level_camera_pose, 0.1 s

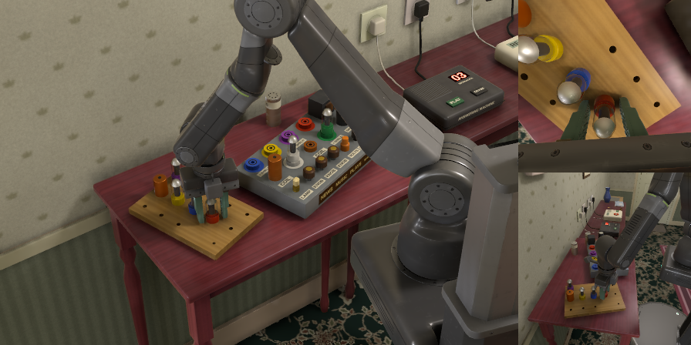R -134 1193 1339, 0 100 0, 96 0 28, 39. Camera 2025, -2 63 78, 100 3 0
R467798585500600500596500528039

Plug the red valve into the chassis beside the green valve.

R466798585500600500596500529017
